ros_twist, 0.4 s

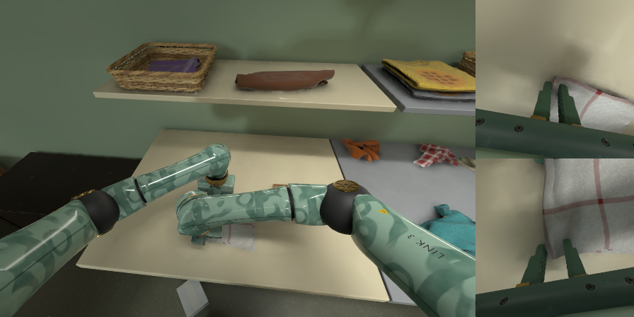R 355 132 838, 17 8 -98, 2 -100 -7, 27. L 480 116 835, 0 6 -100, 0 -100 -6, 12. Base. Head 6 46. Camera 135 9 1406, 69 7 -72, 10 -99 0

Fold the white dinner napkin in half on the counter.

right_twist: {linear: {x: -0.001, y: -0.007, z: 0.007}, angular: {x: 0.32, y: 0.00, z: 0.05}}
right_gripper: {position: 0.023}
left_twist: {linear: {x: 0.000, y: -0.001, z: -0.002}, angular: {x: -0.07, y: -0.02, z: 0.00}}
left_gripper: {position: 0.009}
cmd_vel: {linear: {x: 0.000, y: 0.000}, angular: {z: 0.000}}
head: {pan: 0.00, tilt: 0.00}
